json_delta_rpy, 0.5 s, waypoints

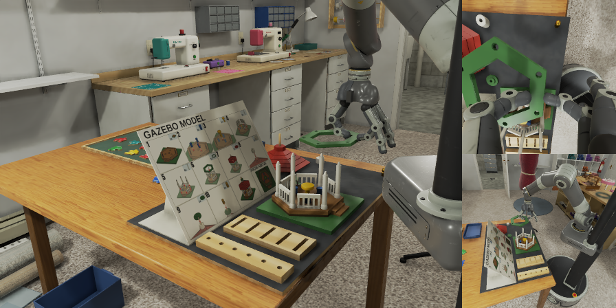R 542 109 174, 1 1 -100, -63 -77 -2, 20, tips 0 -26 159, 30 99 175, 0 18 160, -30 95 176. Base. Camera -574 468 527, 94 1 -33, -1 -100 -4

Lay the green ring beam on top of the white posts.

{"arm": {"position": {"x": -103.0, "y": 69.0, "z": 9.6}, "rotation": {"roll": 1.0, "pitch": -0.3, "yaw": 0.8}, "grip": 0.03, "thumb": {"thumb_x": 0.0, "thumb_y": 12.0, "thumb_z": -7.0}, "index": {"index_x": 0.0, "index_y": -3.1, "index_z": 1.6}, "middle": {"middle_x": 0.0, "middle_y": -15.3, "middle_z": -7.7}, "ring": {"ring_x": 0.0, "ring_y": -0.2, "ring_z": 0.1}}}
